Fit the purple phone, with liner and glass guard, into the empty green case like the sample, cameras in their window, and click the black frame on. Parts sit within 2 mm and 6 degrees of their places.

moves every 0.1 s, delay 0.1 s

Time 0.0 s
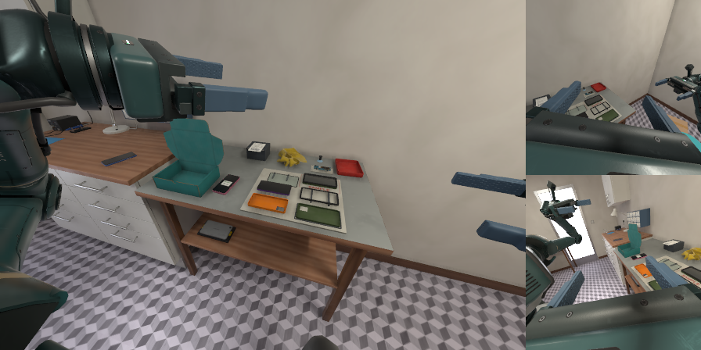C533 R572541300414507551551499586110e609598229 L491506317580514558555520419110e396548309 E516533

hold
B502502500
B508506500
B517513500
B526519499
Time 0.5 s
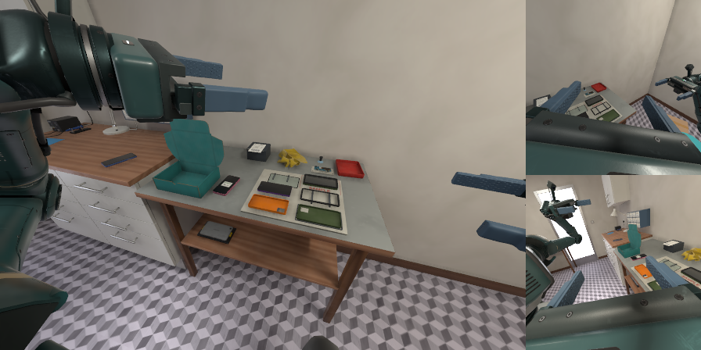C532 R572541300414507551551499586110e609598229 L491506317580514558555520419110e396548308 E516533

B533525499
B539529499
B543533499
B546535499
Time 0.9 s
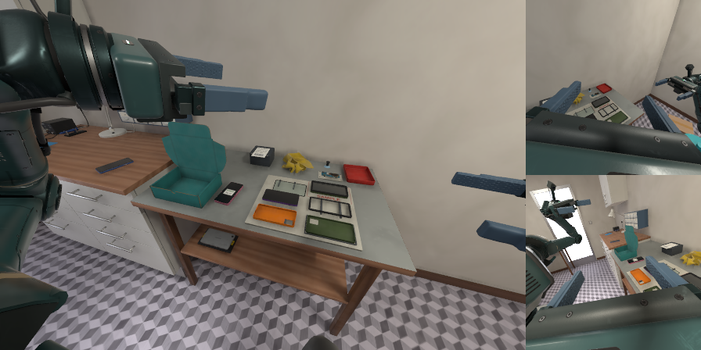C533 R572541300414507551551499586110e610598227 L491506317580514559556520419110e397548306 E516533

B547536499
B546535499
B544533499
B540530499
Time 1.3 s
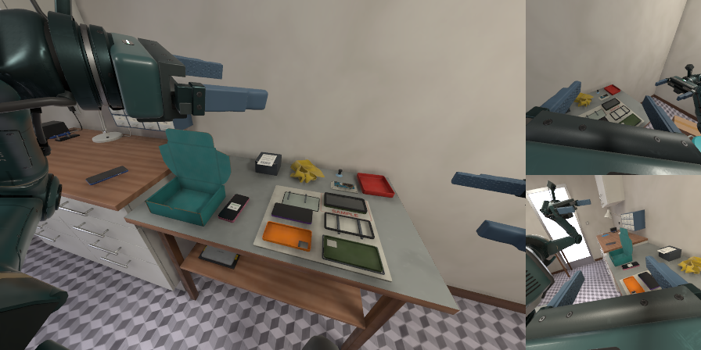C533 R572541300414508551551499586110e610598226 L491506317580514558555520419110e397548306 E516533

B535526499
B528521500
B520516500
B512509500
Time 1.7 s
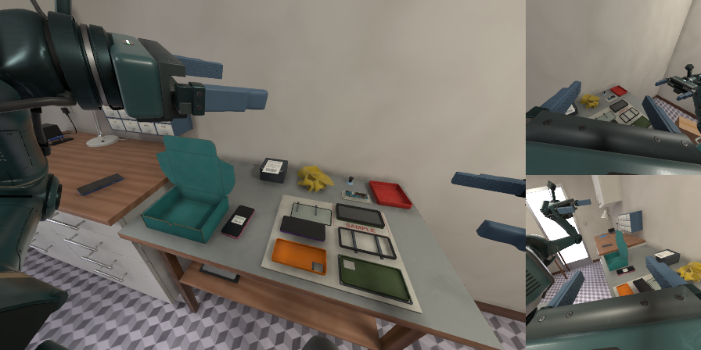C533 R572541300414508551551499586110e610598227 L491506317580514558555520419110e397548307 E516533

hold
hold
hold
hold
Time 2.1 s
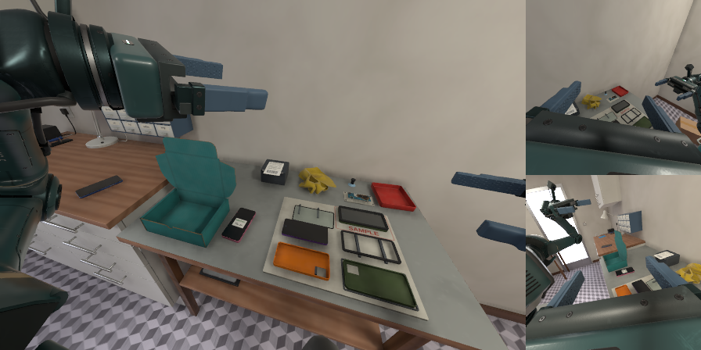C533 R572541300414507551551499586110e609598229 L491506317580514558555520419110e396548309 E516533

hold
hold
hold
E496502
E476510
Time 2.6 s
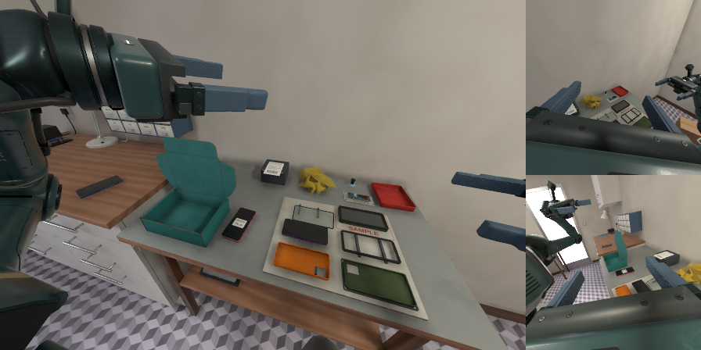C533 R572541300414507551551499586110e609598229 L491506317580514558556520419110e396548309 E516533

E446522
E417533
E403539
E410536
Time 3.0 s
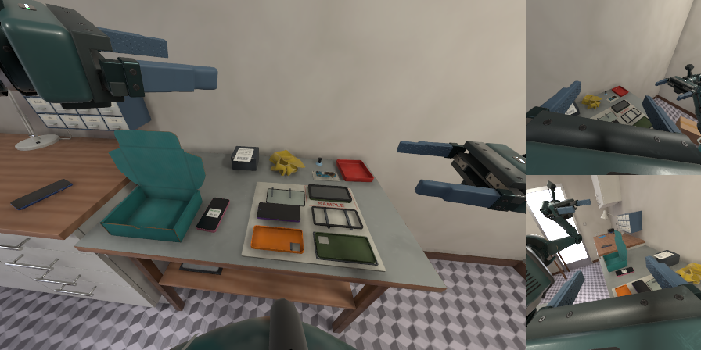C538 R554539315405507530530499595110e606596255 L471504313565514575572520434110e381546284 E503538

E437525
hold
hold
hold
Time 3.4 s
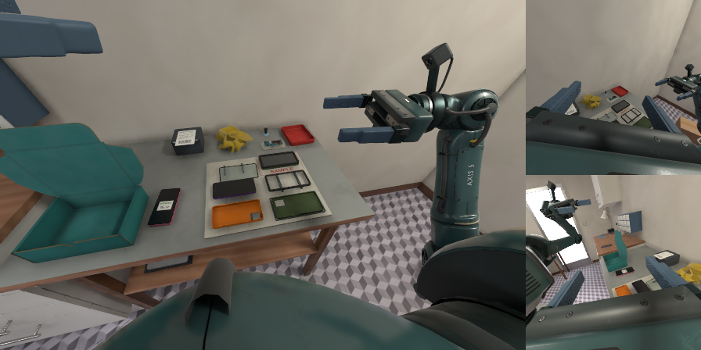C544 R530537327400507505504499600110e596594282 L451502304543514589587520455110e371544253 E488544

hold
hold
hold
R491504500500499495481
R481509500500498489500
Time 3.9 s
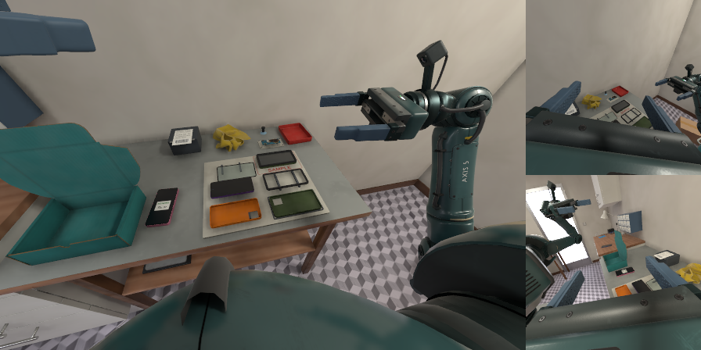C544 R528537328400508503503499600108e595594284 L450502304542514590588520456110e370544251 E487545

R470516500500497482500
R463524499500496476500
R461530499500495474500e496473533
R462533500501495473500e485476535
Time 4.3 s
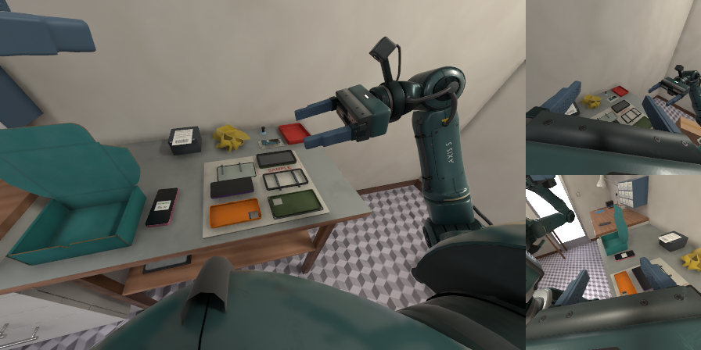C544 R515545328407536498497499600091e598586292 L450502304542514590588520456110e370544251 E487545

R463535500501495474500e477479535
R465536500502495474500e472481533
R466538499502495475500e466485530
R467538499503496476500e462487526
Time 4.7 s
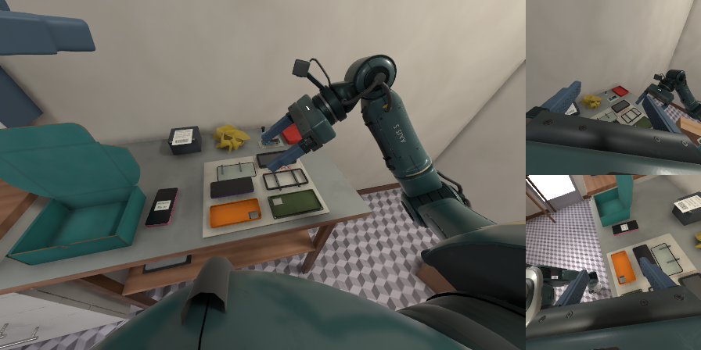C544 R501558328425565492490500599091e589576307 L450502304542514590588520456110e370544251 E487545

R468540499503496476500e462488522
R470540499503496477500e466482520
R472542499504496478500e466485516
R474545499504496479500e466486514
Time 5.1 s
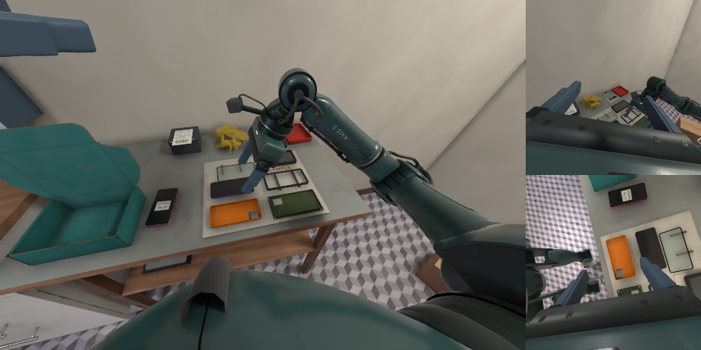C544 R486578327457590492483500598091e574571317 L450502304542514590588520456110e370544251 E487545

R476547499503496481500e468489510
R480547500503497484500
R487541500502498491500
R492532499501499497500
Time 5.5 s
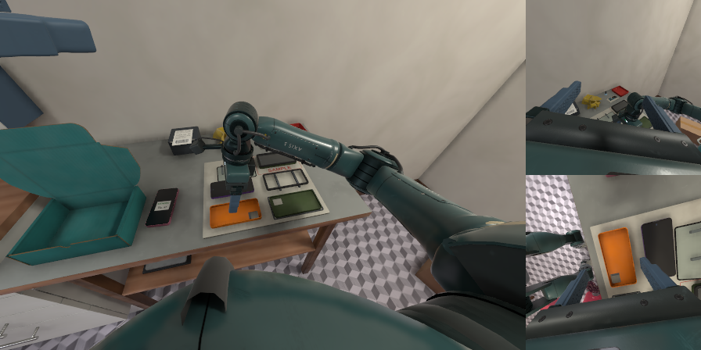C544 R477597327482598495478501597091e559566321 L450502304542514590588520456110e370544251 E487545

R497521500
R499513500
R500506500
R500502500500501500500
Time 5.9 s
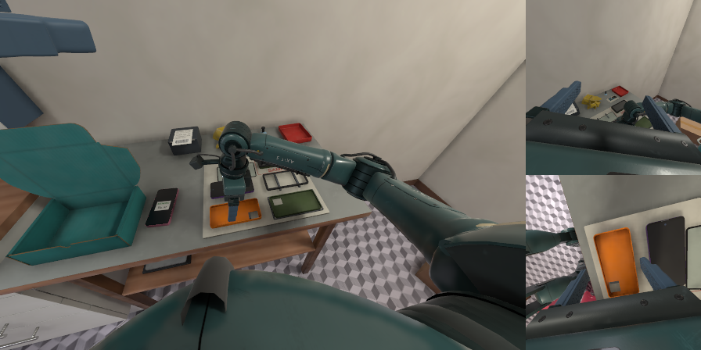C544 R476606327483598496477500597091e558570320 L450502304542514590588520456110e370544250 E487545

hold
hold
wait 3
R500510502501500500500
R500519504501500499500
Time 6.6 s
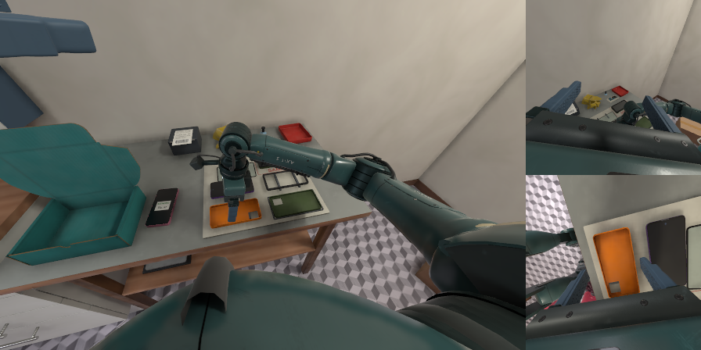C544 R476606327483598496478500598091e558570319 L450502304542514590588520456110e370544250 E487545

R501523504501501499500
R500519502
R500514500
R500509500
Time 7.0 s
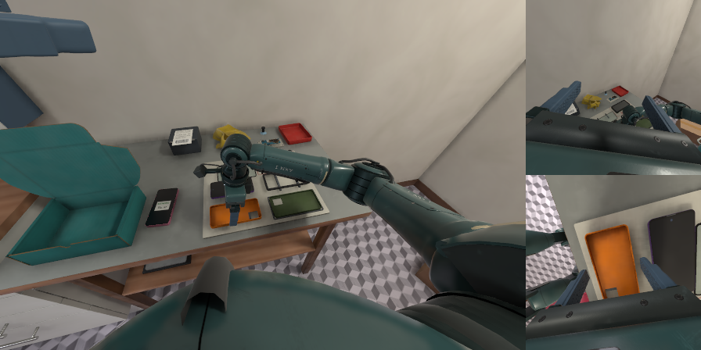C544 R476614328484599497478499598091e558573318 L450502304542514590588520456110e370544250 E487545

R500505500
R500502500
hold
R500500500500500500497
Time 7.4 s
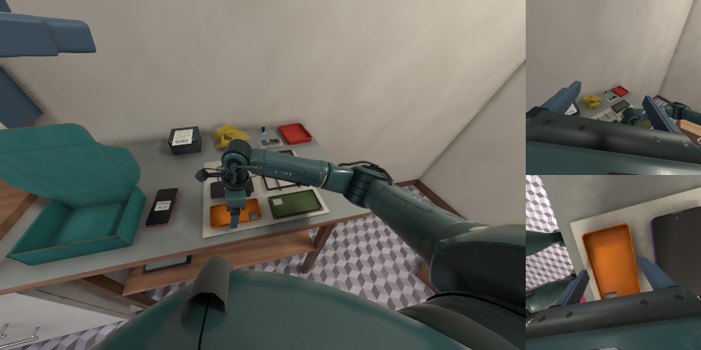C544 R476617328484599497478499598091e558574318 L450502304542514590588520456110e370544250 E487545

R500500500500500500496
R500500500500500500497
hold
R500500500500500500497
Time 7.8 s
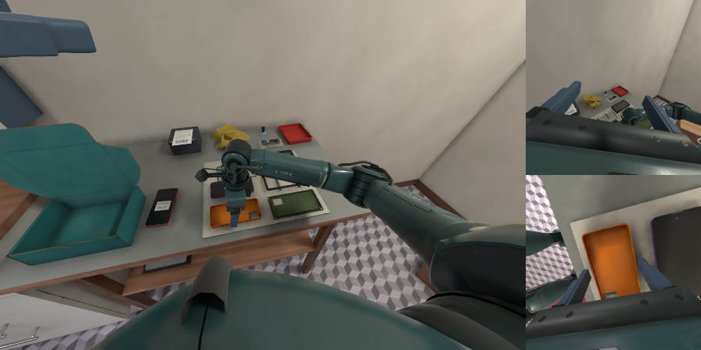C544 R476617328484599497478499598085e558574318 L450502304542514590588520456110e370544250 E487545

hold
R500500500500500500497
hold
R500500500500500500497
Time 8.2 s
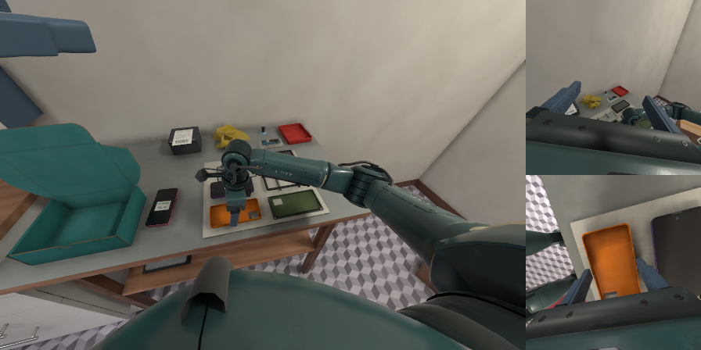C544 R476617328484599497478499598079e558574318 L450502304542514590588520456110e370544250 E487545

hold
R500500500500500500497
hold
hold
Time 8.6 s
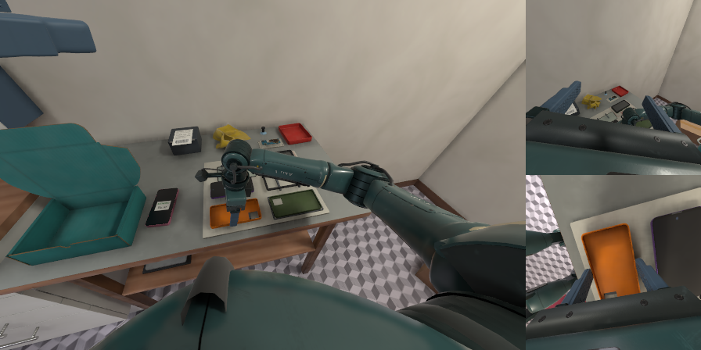C544 R476617328484599497478499598076e558574318 L450502304542514590588520456110e370544250 E487545

R500498500
R500496500
R500493500
R500492500
R500493500
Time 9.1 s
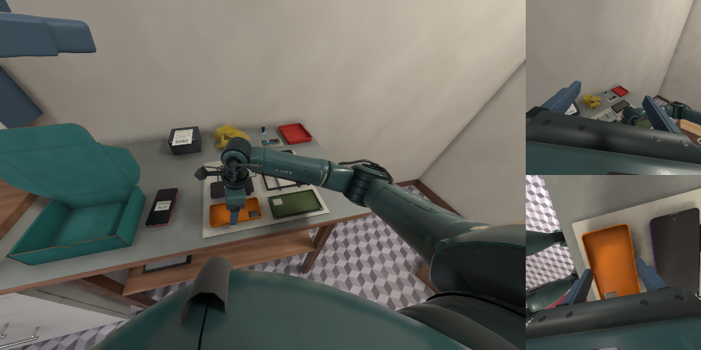C544 R476615328484599497478499598076e558574318 L450502304542514590588520456110e370544250 E487545

R500495500
hold
hold
hold
R502494501500503500500
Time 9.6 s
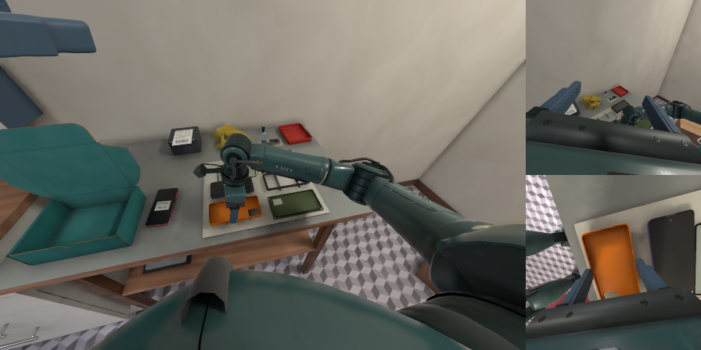C544 R476613328484599497478499598076e558573318 L450502304542514590588520456110e370544250 E487545

R505488502500509500500
R509486504500519500500
R513489505500528499500
R515491506500532499500
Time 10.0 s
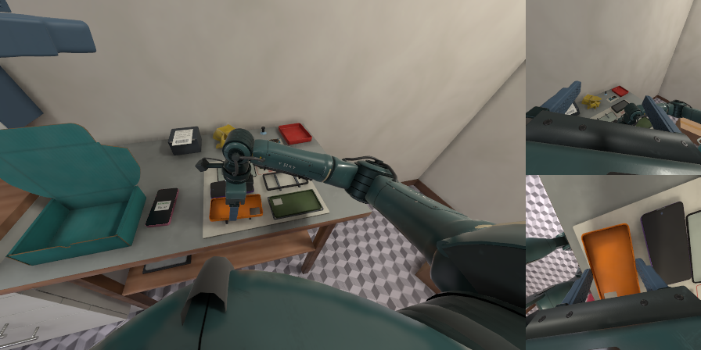C544 R478609329483599500493499600076e560572319 L450502304542514590588520456110e370544250 E487545

R516493506500533499500
R517495507500533499500e509506496
R518495506500533499500e509506496
R519496506500534499500e513495501
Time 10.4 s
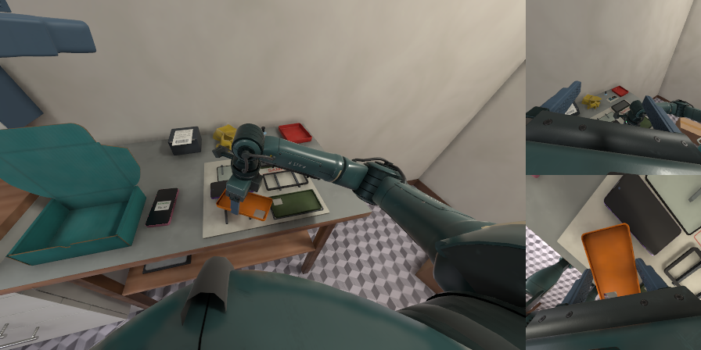C544 R484606332486599508540498592076e564573318 L450502304542514590588520456110e370544250 E487545

R519497506500534499500e514489503
R519497506500533499500e514487503
R519498505499533499500e512490502
R520498505499533500500e513488502
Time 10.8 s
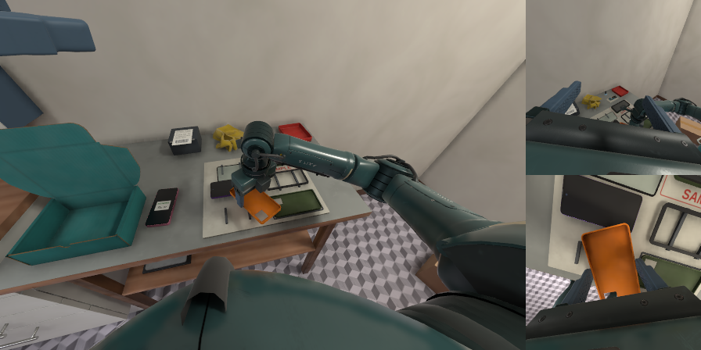C544 R492604334492599514579498562076e570570318 L450502304542514590588520456110e370544251 E487545

R520499505500533499500e513485503
R520499505500533499500e512486502
R520500504499533499500e512487501
R521500504499533499500e511489500
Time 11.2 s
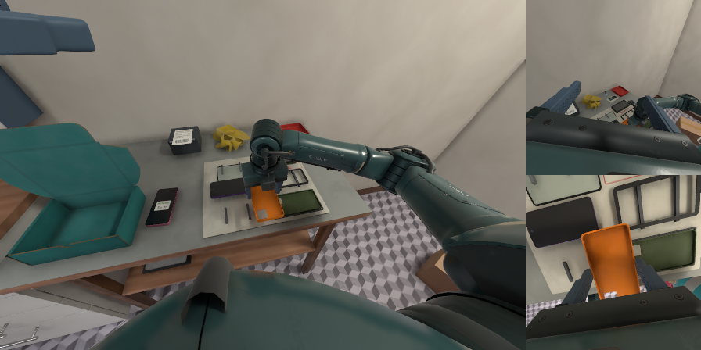C544 R500603336499599516597497523076e575564319 L450502304542514590588520456110e370544251 E487545

R521501504500534499500e511489500
R520502503500534499500e511489500
R520501503499533499500e511492499
R520502503499533499500e512491498
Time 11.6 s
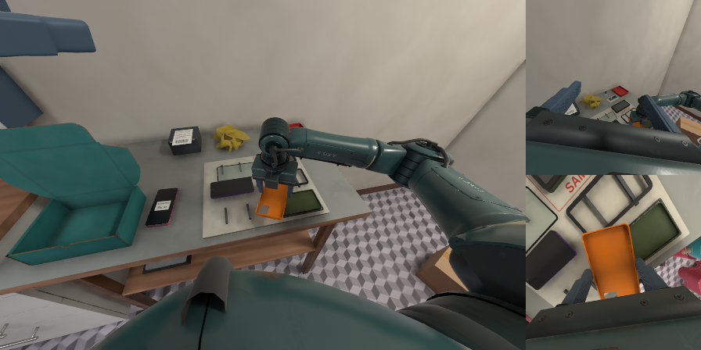C544 R510604338508599514595497468076e580559319 L450502304542514590588520456110e370544251 E487545

R520503502499533499500e512493497
R520503502500533500500
R520505502500533500500
R519506502499534499500
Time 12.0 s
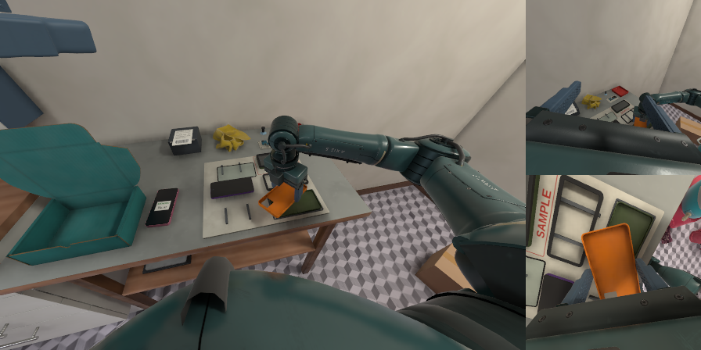C544 R518605339513599509573496432076e585557318 L450502304542514590588520456110e370544250 E487545

R518507502499532499500
R515509501500525499500
R512510501500517500500
R508510501500509500500
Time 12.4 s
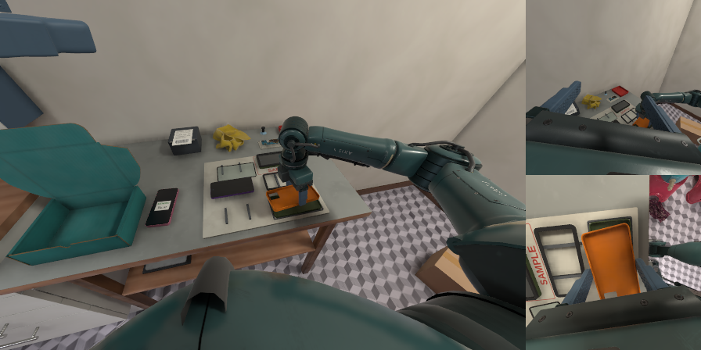C544 R526608340516599501531496405076e589559315 L450502304542514590588520456110e370544250 E487545

R504508501
R501505500
R501502500500500500500
R500501500
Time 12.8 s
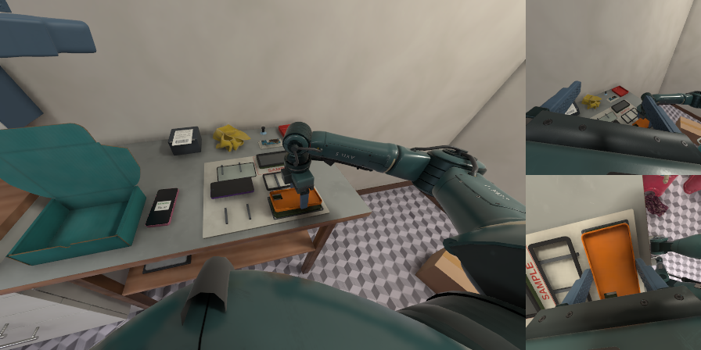C544 R528612340516599500523496403076e591561314 L450502304542514590588520456110e370544250 E487545

hold
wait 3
R500501500
R500503500
R501505500
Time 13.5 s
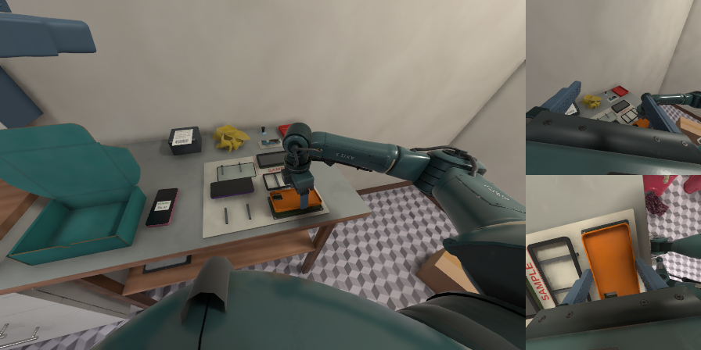C544 R528612340516599500523496403076e591561314 L450502304542514590588520456110e370544250 E487545

R501506500
R500506500
R500506499
R500504499
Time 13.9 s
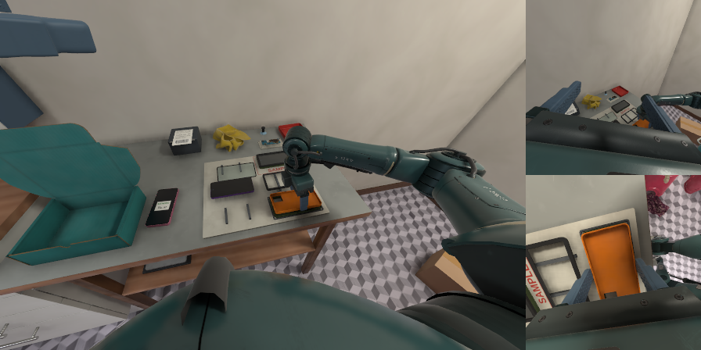C544 R529615340516599500523496403076e591562313 L450502304542514590588520456110e370544250 E487545

R500503500
R500502500
R500502500
hold
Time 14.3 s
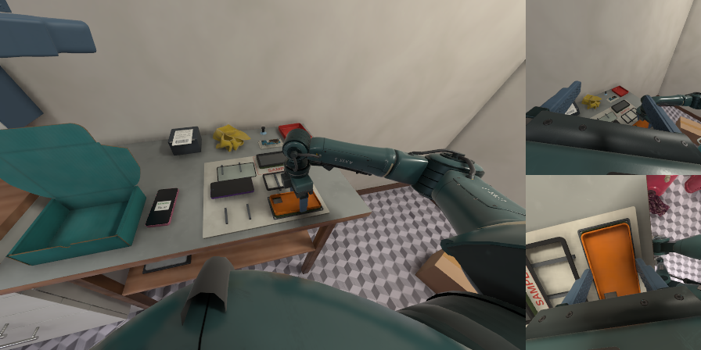C544 R529616340516599500523496403076e591563313 L450502304542514590588520456110e370544250 E487545

R501500502
R501500502
R501500502501501500500
R501501501
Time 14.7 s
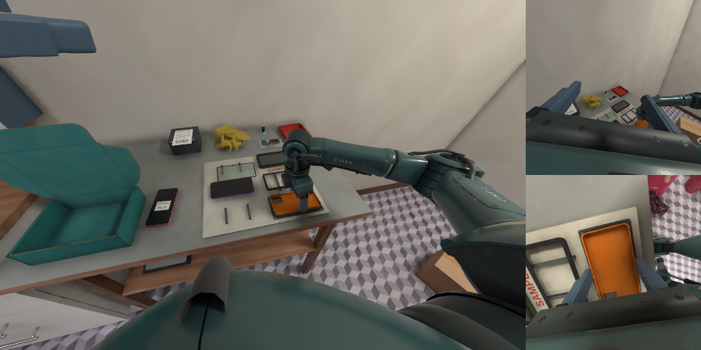C544 R529616340516599500523496403076e591563313 L450502304542514590588520456110e370544250 E487545

R500502500502500499500
R500503499502500499500
R499503499502500499500
R500503499502500500500
